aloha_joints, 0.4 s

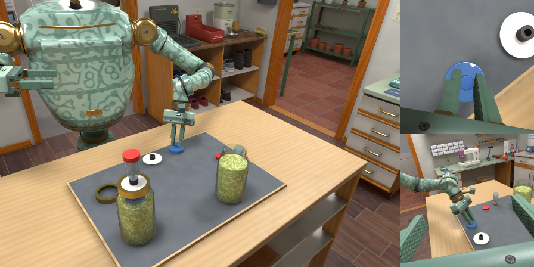R joints 30 32 0 126 -96 85 -63, 399 -121 1179, 11 99 -7, 99 -10 10, 110. L joints 24 56 -31 127 -154 91 -15, 423 245 894, 34 -25 -91, -58 -81 1, 17. Torso joints 336. Base. Camera 1274 -95 1482, -77 39 -51, 43 90 4
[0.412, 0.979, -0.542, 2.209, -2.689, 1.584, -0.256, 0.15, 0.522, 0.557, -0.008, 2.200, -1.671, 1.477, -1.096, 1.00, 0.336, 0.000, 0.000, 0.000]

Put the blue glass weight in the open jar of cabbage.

[0.437, 0.987, -0.539, 2.218, -2.676, 1.608, -0.259, 0.08, 0.522, 0.557, -0.008, 2.200, -1.671, 1.477, -1.096, 1.00, 0.336, 0.000, 0.000, 0.000]
